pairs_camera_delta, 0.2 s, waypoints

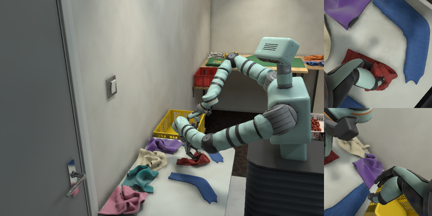R 178 115 1810, 3 93 36, -98 -5 21, 27, tips 13 20 104, 18 59 105, 3 59 105. L 203 258 1656, 80 57 -17, 42 -74 -52, 1, tips 19 -40 101, 17 -68 107, 2 -39 106. Base. Camera 997, -3 -93 -36

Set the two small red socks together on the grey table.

R: position x=+0 y=+0 z=+0 grip=+1 thumb thumb_x=+0 thumb_y=+1 thumb_z=+1 index index_x=+0 index_y=+0 index_z=+0 middle middle_x=+0 middle_y=+1 middle_z=+0 | L: position x=-1 y=+0 z=+0 rotation rx=+0.1 ry=+0.0 rz=+0.1 grip=-1 thumb thumb_x=-4 thumb_y=-6 thumb_z=-3 index index_x=+0 index_y=+1 index_z=+0 middle middle_x=+2 middle_y=+8 middle_z=-5 | base forward=+0 left=+0 turn_left=+0.0
